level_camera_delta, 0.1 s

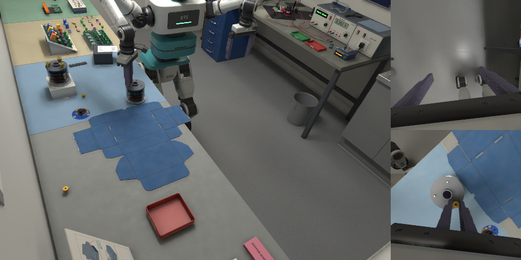R -243 827 1207, 0 100 -1, -28 -1 -96, 18. L 315 713 1400, 0 100 0, -86 0 -50, 128. Base. Camera 948, 8 68 73, 99 -11 0

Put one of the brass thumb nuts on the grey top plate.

R500502500500507500515 L500500499 B500500500
